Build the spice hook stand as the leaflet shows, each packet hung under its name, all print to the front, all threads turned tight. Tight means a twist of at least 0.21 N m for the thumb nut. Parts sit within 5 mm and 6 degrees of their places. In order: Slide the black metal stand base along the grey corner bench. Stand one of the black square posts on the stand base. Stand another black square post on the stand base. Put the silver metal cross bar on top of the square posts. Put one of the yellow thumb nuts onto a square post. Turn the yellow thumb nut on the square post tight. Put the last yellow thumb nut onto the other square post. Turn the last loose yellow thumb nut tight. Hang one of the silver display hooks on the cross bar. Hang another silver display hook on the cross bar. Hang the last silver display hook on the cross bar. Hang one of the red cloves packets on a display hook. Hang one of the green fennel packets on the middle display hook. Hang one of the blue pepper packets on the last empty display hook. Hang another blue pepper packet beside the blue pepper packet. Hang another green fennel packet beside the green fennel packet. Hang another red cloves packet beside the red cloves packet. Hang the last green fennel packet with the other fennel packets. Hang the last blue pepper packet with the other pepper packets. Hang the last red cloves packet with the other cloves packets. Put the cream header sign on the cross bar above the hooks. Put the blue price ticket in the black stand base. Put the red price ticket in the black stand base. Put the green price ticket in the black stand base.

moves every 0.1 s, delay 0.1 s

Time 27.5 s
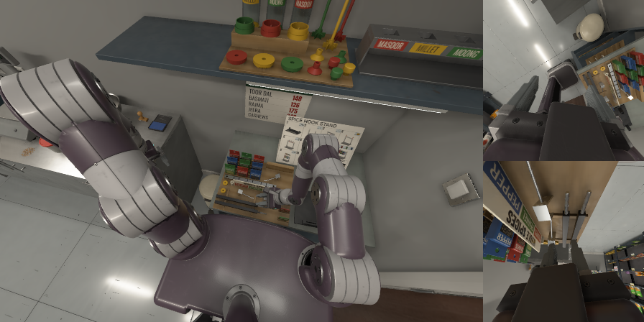C558 R522719329436575518487513402030e560607327 L418649332500600500581500559094e446539295

R494500500494506506500
hold
hold
R500500498500500501500
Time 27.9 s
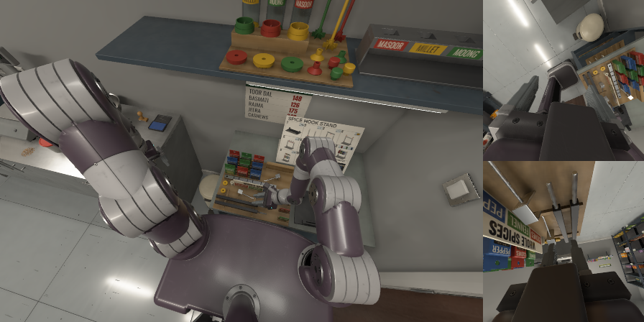C558 R519719329431570517476500403030e560610328 L418649332500600500581500559094e446539295

hold
hold
hold
R501499499 B500504500
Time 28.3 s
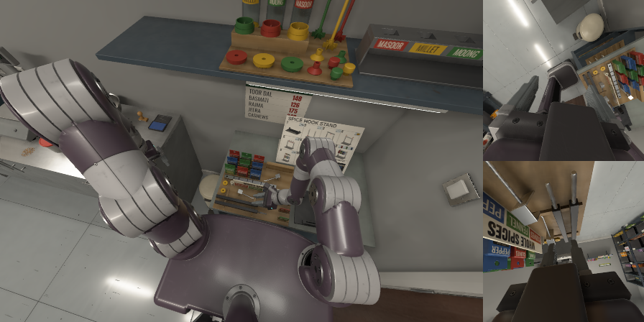C558 R519719329430570517476499403030e560611328 L418649332500600500581500559094e446539295

B501515499
B501530499
B502542498
B502548498
